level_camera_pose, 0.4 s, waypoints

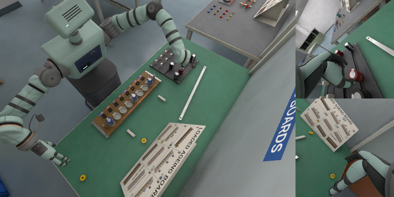R -381 602 65, 0 100 0, 77 0 -64, 81, tips 13 -10 103, 18 89 104, 3 90 105. L 211 740 629, 0 100 -1, -34 -1 -94, 44, tips 13 -11 104, 20 -68 105, 5 -67 105. Base. Camera 832, -3 89 46, 100 3 0
R405650266500600500577500436081t500500500i500500500m500500500 L553685407500600499466499406044t500500500i500500500m500500500 B500500500

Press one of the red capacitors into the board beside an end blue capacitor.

L553695407500600500465499406044
